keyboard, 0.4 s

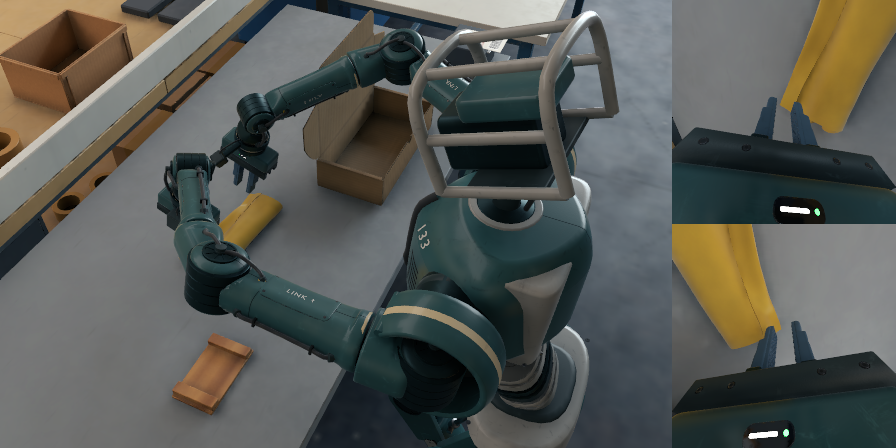R -203 994 1088, -22 97 13, -83 -25 49, 22. L -301 990 922, -21 97 14, 83 25 -49, 22. Base. Camera 1046, -1 72 70, 100 1 0

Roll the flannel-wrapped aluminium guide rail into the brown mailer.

R> a19 r9 w8 k1 l3 z18 L> a18 r9 w9 k1 l2 z18
